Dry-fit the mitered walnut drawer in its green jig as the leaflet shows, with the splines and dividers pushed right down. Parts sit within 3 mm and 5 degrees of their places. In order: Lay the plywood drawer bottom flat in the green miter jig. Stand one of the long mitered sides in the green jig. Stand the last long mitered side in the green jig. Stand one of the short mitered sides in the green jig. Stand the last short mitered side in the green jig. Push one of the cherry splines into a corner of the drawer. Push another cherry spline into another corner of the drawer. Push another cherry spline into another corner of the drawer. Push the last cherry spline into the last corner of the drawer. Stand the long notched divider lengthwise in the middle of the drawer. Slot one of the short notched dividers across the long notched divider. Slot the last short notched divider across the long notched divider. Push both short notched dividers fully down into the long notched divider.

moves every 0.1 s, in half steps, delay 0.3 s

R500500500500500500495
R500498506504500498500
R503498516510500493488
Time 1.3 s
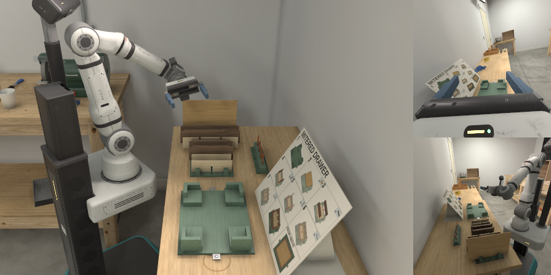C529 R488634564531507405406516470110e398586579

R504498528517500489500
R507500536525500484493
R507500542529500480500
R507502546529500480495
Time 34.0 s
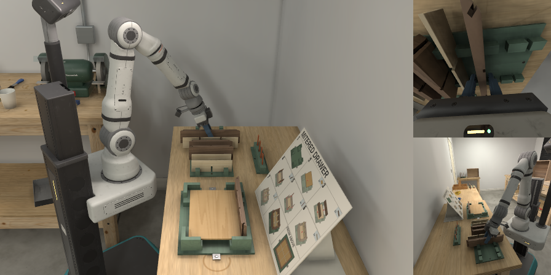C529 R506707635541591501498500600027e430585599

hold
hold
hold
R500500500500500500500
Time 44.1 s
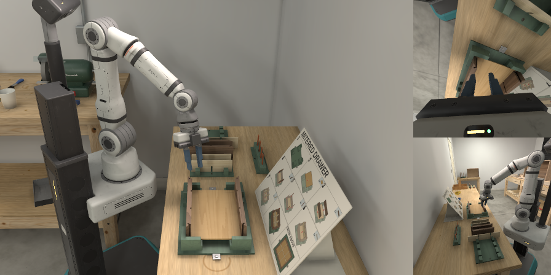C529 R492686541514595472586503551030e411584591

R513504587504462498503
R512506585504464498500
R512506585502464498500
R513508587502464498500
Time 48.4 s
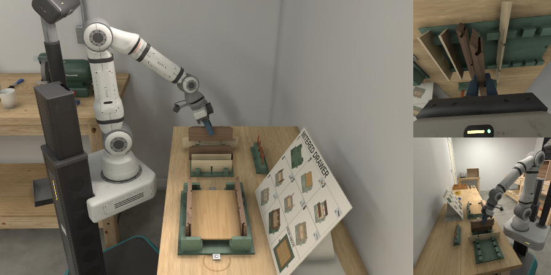C529 R507689607540592501497500600015e409584587

R502484392
R504486391
R504488389
R504490389
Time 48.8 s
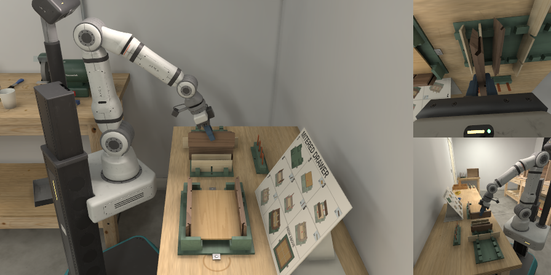C529 R507684585540592502497499600015e403584590

R502494390500502500500
R502494390
R504494389
R504494389
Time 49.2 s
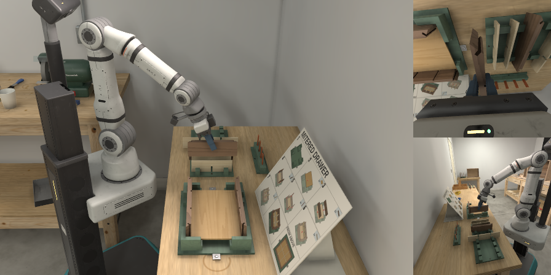C529 R508681562540592502497499600015e407584592

R502494390
R502496390
R502496392
R502498392500500502500
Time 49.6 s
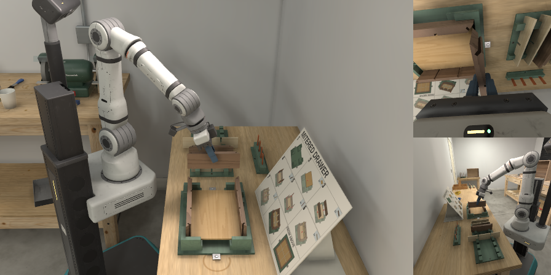C529 R509679539540591502498499600015e417584588

R504498391
R504500391
R502500392
R502502394
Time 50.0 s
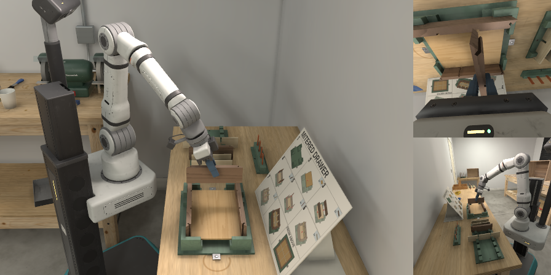C529 R509679516540592503497498600015e426585578

R504504393
R504508393
R503516402
R501536434
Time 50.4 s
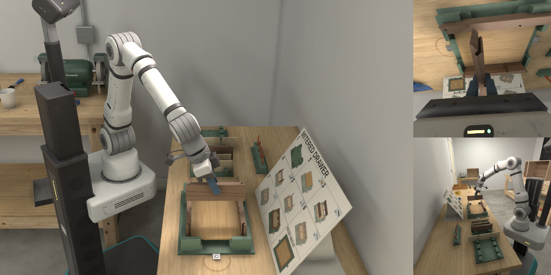C529 R510679493540592503497498600015e435589563

R501552466
R501556490
R500550498500500500500
R498530500
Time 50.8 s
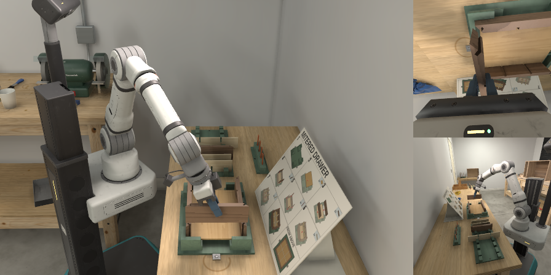C529 R511685475540592503497498600015e441596549

hold
hold
hold
R500500502
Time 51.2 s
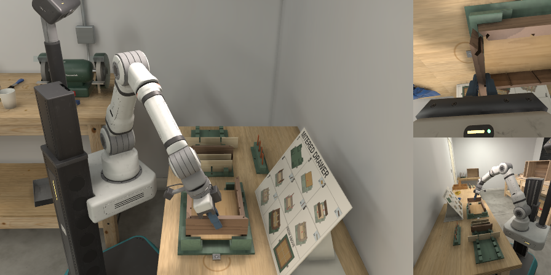C529 R511693475540592503498498600015e443598544

R500502504
R500506506
R499508508
R499508508
R499506508
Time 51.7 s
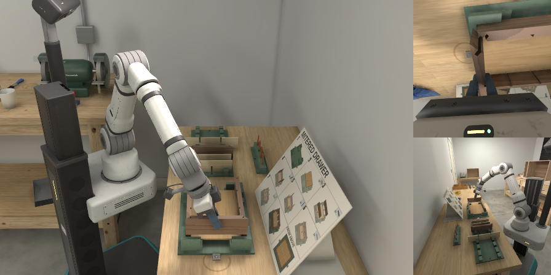C529 R511694475540592503498498600015e443598545

R501504508
R500504506
R498508502
R498510500500500500500
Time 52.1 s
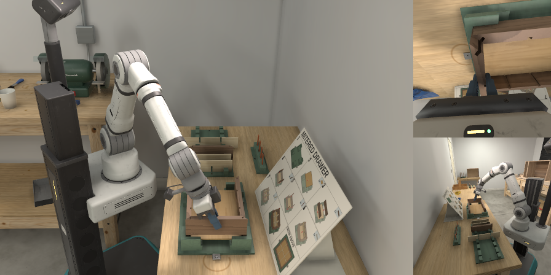C529 R510696477540592503498498600015e443598545

R500510500
R500510500
R500510498498502502500
R500510498
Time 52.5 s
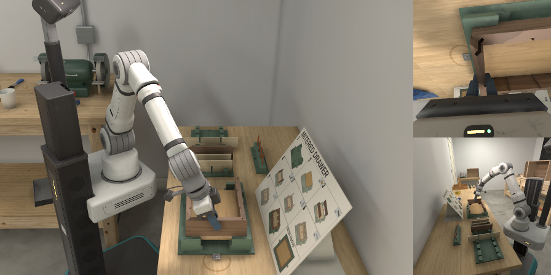C529 R510697477540592503497498600015e443598545

R500508498498500502500
R500508498
R500508498
R500510498
